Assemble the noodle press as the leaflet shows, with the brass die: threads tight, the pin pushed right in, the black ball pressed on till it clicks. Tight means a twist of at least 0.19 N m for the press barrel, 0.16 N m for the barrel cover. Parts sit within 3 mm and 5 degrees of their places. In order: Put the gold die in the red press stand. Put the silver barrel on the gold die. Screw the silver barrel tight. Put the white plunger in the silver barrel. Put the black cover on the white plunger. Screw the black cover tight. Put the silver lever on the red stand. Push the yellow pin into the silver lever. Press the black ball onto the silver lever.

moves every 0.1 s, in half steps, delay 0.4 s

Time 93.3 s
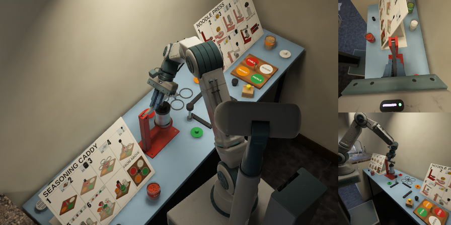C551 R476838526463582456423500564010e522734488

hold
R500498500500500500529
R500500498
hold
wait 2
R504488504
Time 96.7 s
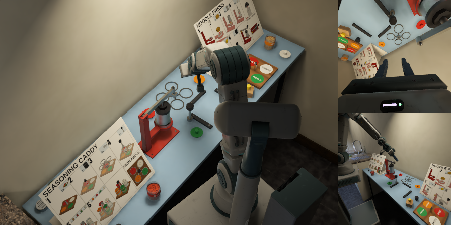C551 R513824561484581556404500473039e538717465

B445500499
B451500499
B464500499
B482500499
hold
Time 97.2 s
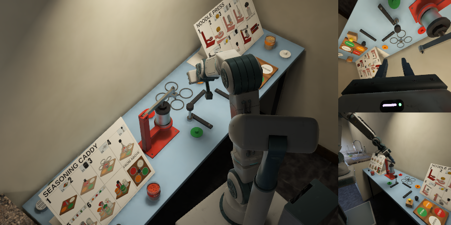C551 R524824547484581556404500473039e550717450

hold
hold
hold
hold
hold
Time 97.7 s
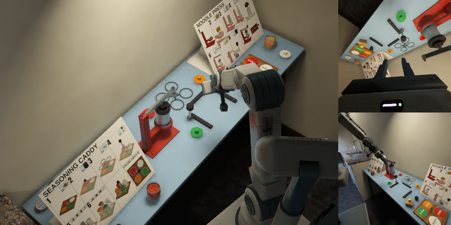C551 R532824538485581556404500474039e557717442

R511510511501490488500
R523520523503476474500
R540538542502460458500
R553548555503448446500
R563556563499440436500
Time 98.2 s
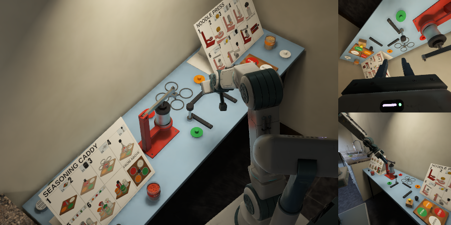C551 R532824538485581556404500473039e556718443

R562558567498434432500
R564558568496434432500
R568558568494434434500
R566560568490434433500
R566560568486434433500
